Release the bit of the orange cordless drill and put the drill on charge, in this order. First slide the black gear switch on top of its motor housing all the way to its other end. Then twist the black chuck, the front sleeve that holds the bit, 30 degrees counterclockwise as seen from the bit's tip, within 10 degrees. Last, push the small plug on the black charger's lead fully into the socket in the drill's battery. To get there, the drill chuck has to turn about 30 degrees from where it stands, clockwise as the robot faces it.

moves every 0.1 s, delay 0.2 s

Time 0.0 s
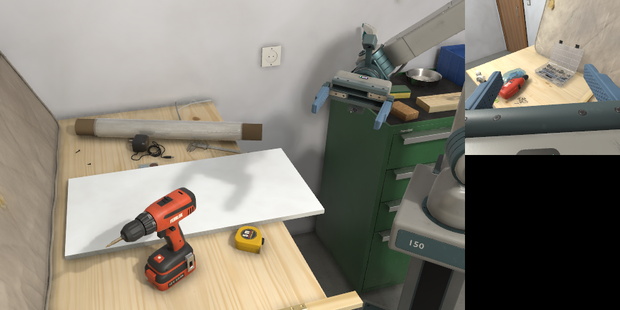C531 R553600447454512412411494545110e648543473

hold
R500502500
R500508500e500508500
R500516500e500517500
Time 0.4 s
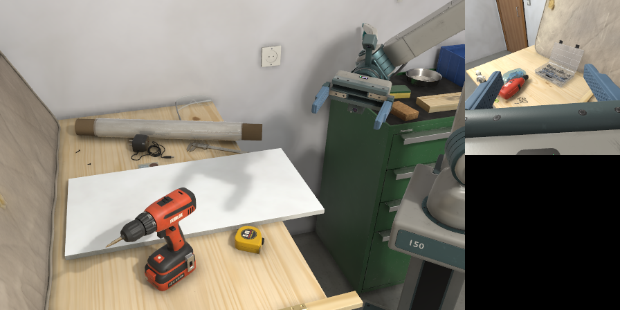C531 R553600447454512412411494545110e647543473

R500524500e499522500
R500527500e496522501
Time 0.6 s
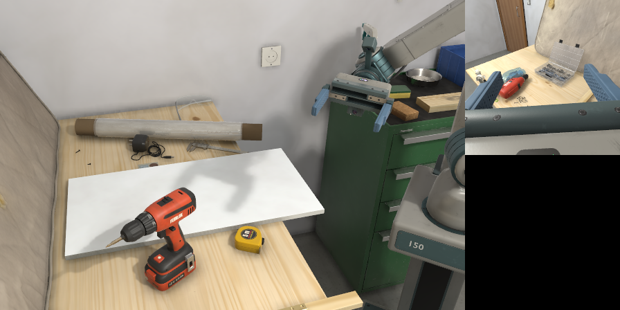C531 R553602447454512412411494545110e647544473

R500526500e497522501
R500522500e500522500
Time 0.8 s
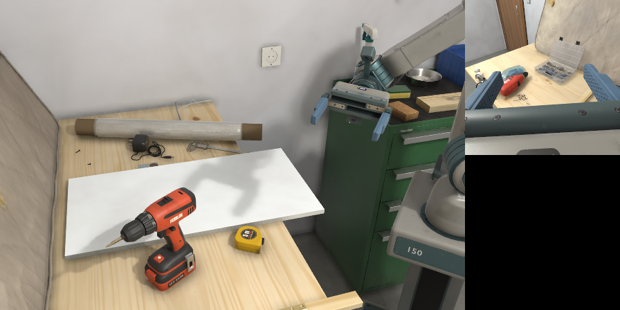C531 R553609447454512412411494545110e646551473

R500521500e501522500
R500521500e501522500
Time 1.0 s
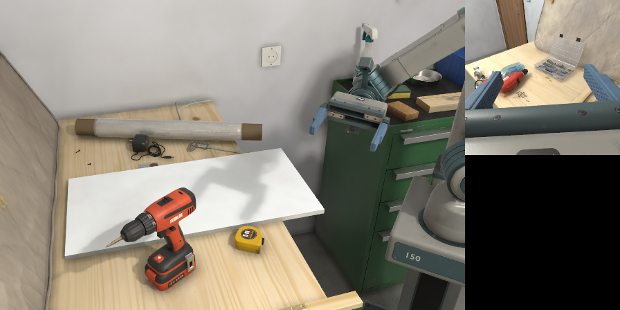C531 R553614447454512412411494545110e646556473

R499522500e500522500
R500520500e501522500
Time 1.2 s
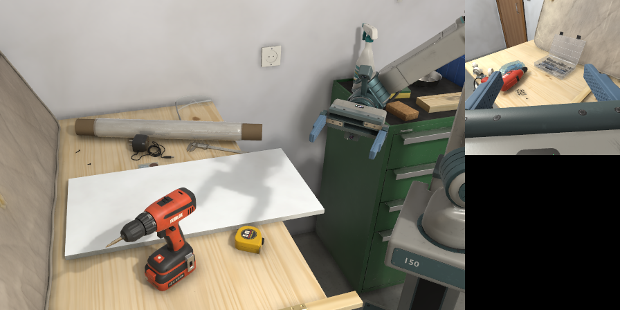C531 R553617447454512412411494545110e646558473

R500516500e504522499
R500508500e505515499
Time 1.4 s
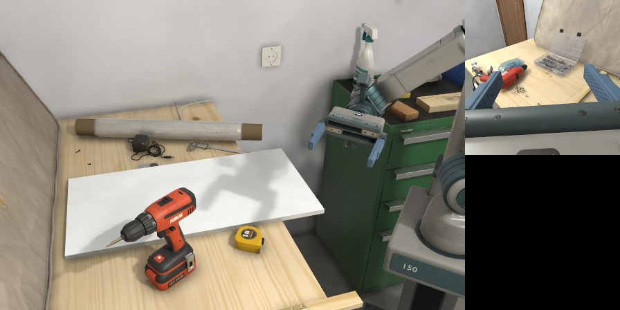C531 R553621447454512412411494545110e646562473

hold
R500500500
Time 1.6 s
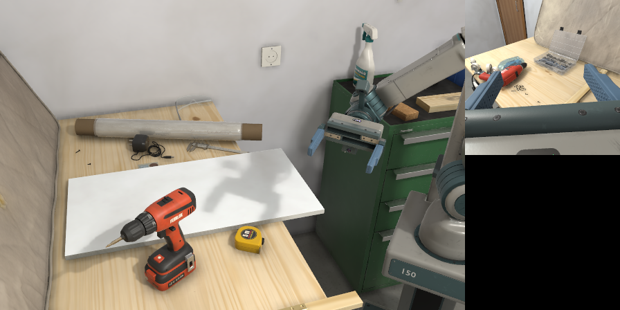C531 R553624447454512412411494545110e647567473

hold
hold
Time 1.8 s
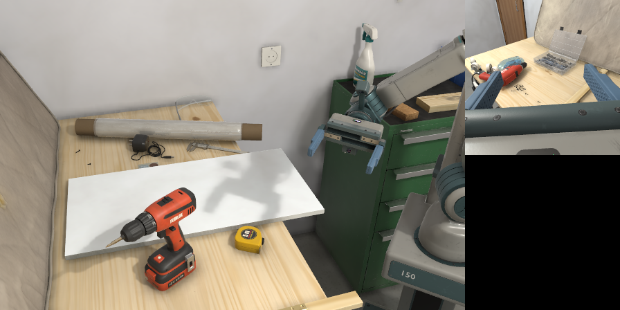C531 R553624447454512412411494545110e648568473

R479505501506502496492
R457509502511504491484
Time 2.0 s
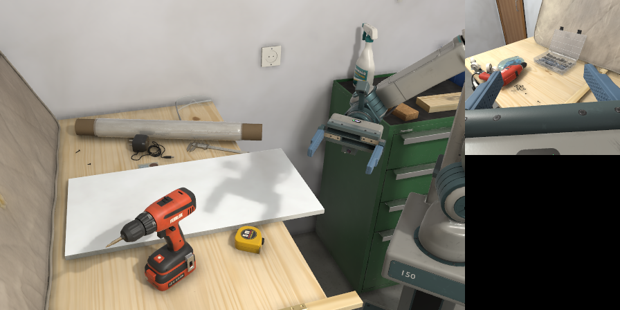C531 R553624447454512412411494545110e648568473

R444512502514504489500
R445512502514505489492
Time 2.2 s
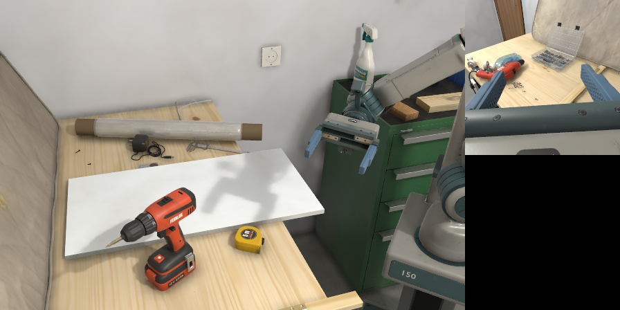C531 R545626447453521414412496547094e643568474

R447511502514505489500
R446511503514505489492
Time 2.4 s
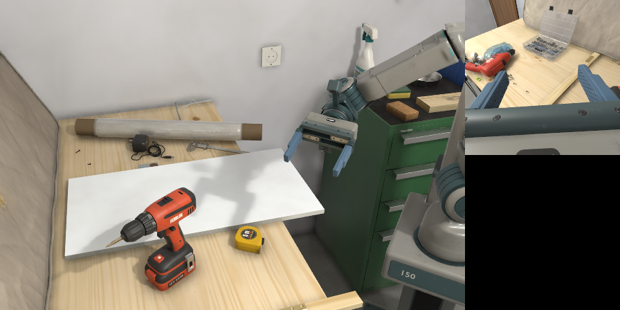C531 R536628448453530417413497549086e639568475

R445511503515505489500
R446511503515506489492
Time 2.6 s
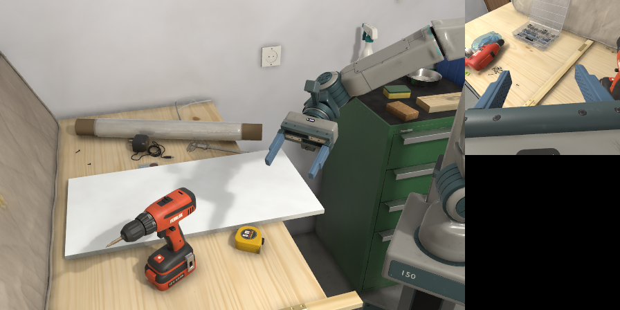C531 R525630448453542422414499551078e632568475

R447510503515506489500
R447510504514505489492
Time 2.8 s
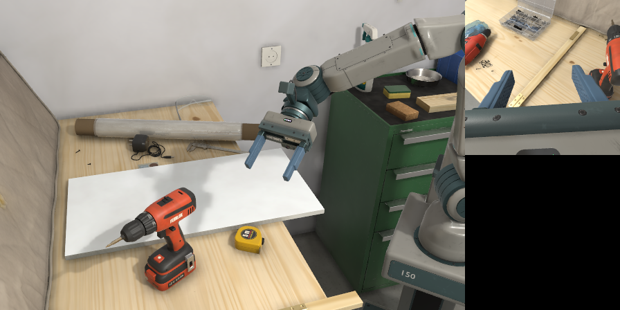C531 R514632449454553429416500554070e623569476

R446510504514505489500
R447510504514506489492
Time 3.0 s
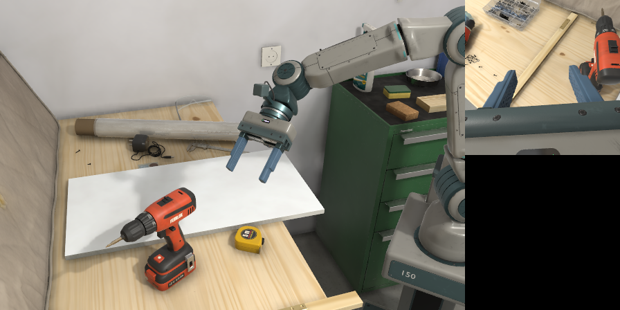C531 R503634449456564437418501558062e614570476

R448510503515505489500
R448510504515505490492e443531490
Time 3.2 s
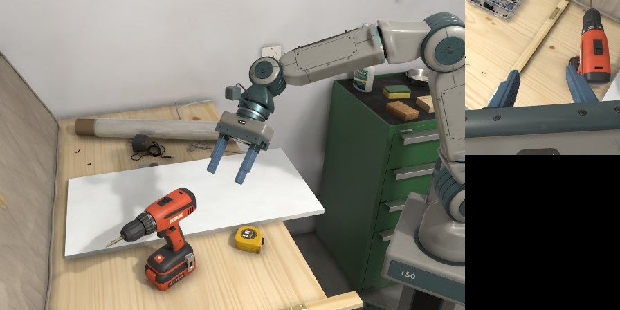C531 R492636450460573445420502560054e604573475

R449509504514505490500
R452508504513505491500
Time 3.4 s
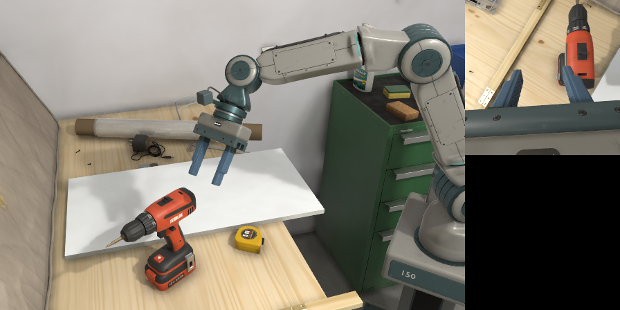C531 R482638451464581454423502563046e592578473

R468506502509503494500
R486503500
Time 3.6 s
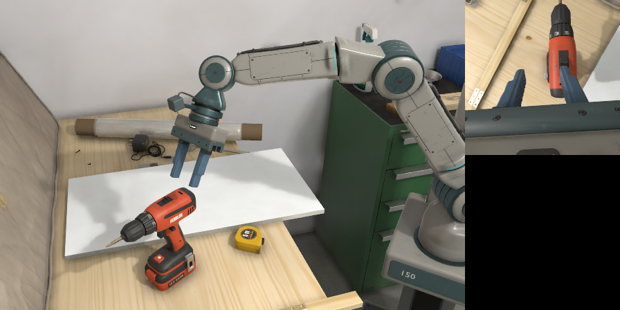C531 R471639452469588463425501566046e580586471

hold
hold
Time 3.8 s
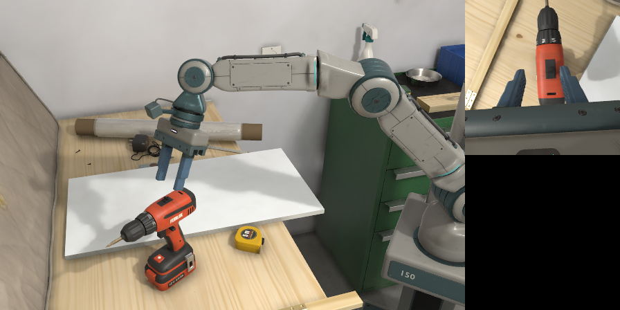C531 R465641452472591469426500568046e570595468

R497512504500502500460
R494521507500503500460
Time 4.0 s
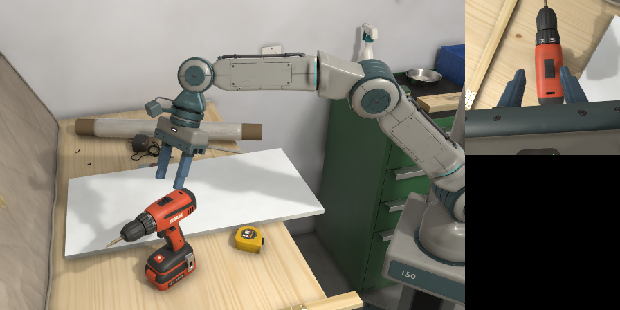C531 R466640452471591469426500568046e569595468

R495522506500502500475
R497515501
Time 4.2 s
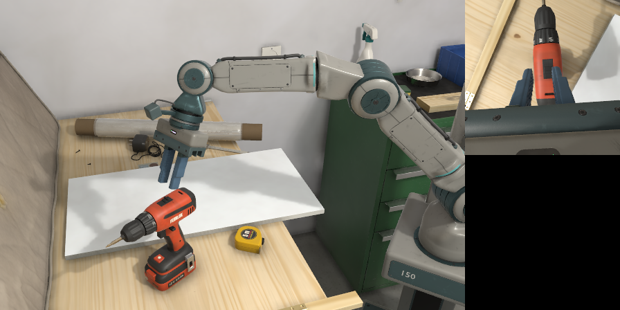C531 R465645454471591470428500569002e569596469

R499512498
R499510498
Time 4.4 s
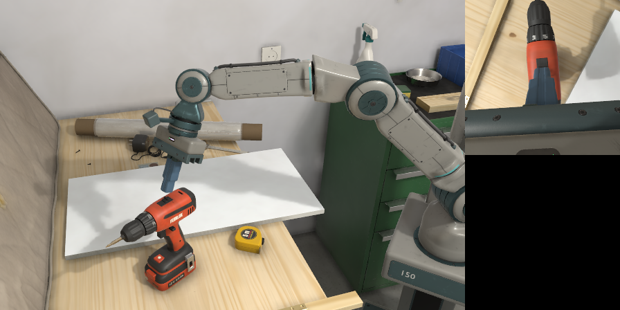C531 R464647454471591470428500570000e569596469

R497507497
R496503495
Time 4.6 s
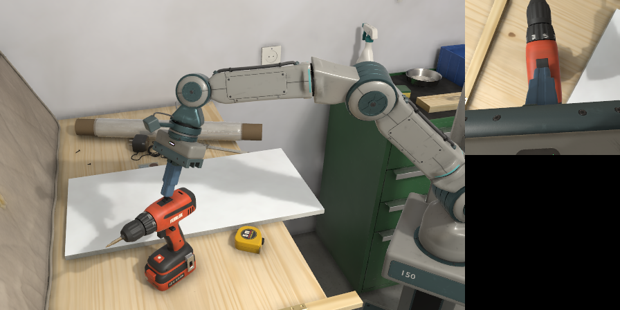C531 R463650454471591470428500570000e568597468

R494502494
R494500493500500500514
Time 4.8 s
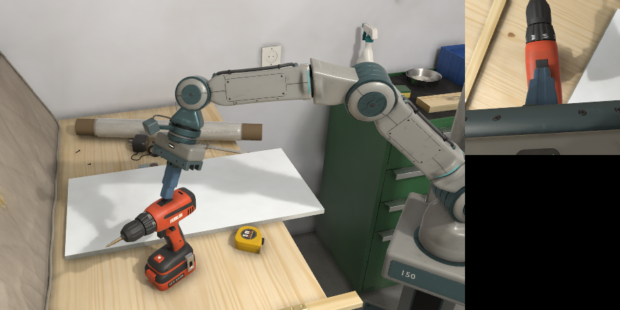C531 R463650453470591470428500570000e568597468

R497492494503500503500
R500484493506500507532
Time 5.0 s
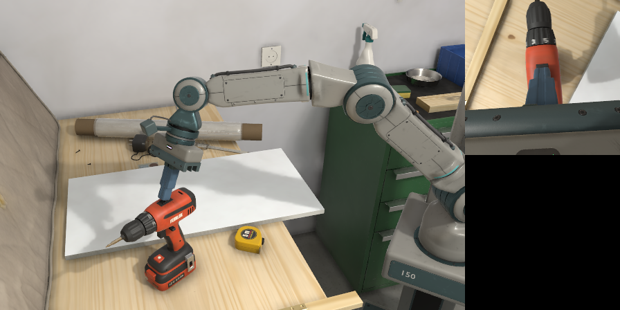C531 R462650452470590470428500570000e567598468

R502484490508499511500
R502492489509499513520
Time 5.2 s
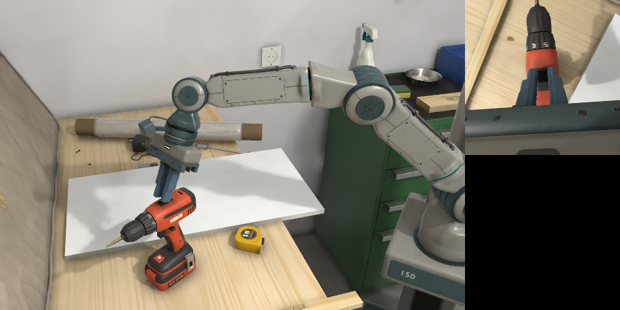C531 R461649451468590472428496570029e567598467

R501498489510500513500
R501499488511500513521
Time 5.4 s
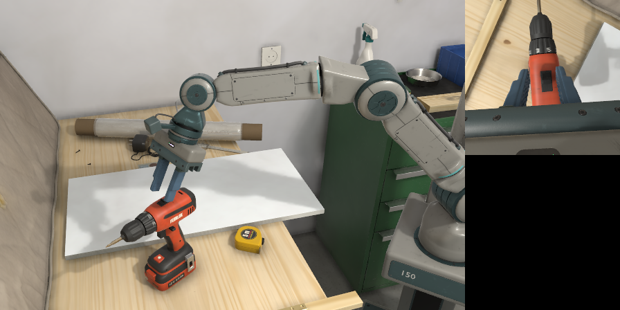C531 R462646449461589477428486569050e571594464

R502498488511500513500
R502497489510500513500
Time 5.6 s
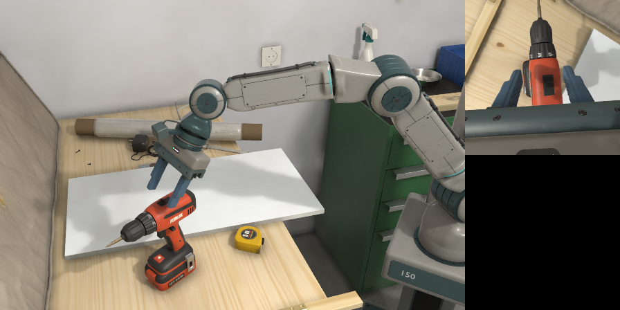C531 R462645446452586483430475567070e576590461

R501498493506499508500
hold
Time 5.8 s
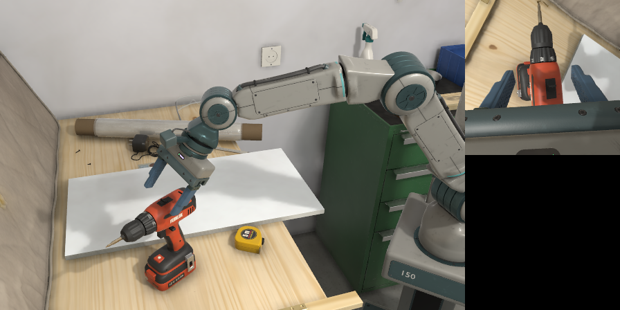C531 R462645444445583489433463565076e580588457

hold
hold
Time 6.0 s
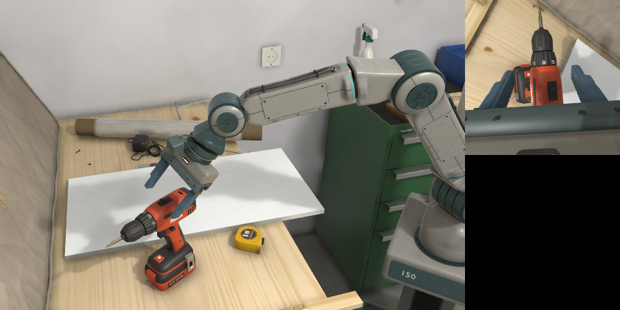C531 R463645442441580492435458563076e584586455

R488512492505501503496
R474524486509501506494
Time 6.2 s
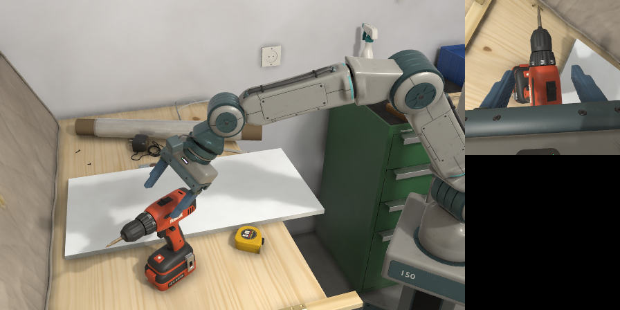C531 R462645443441580492434458563076e583586455

R467532482511501506500
R470529487509501506500
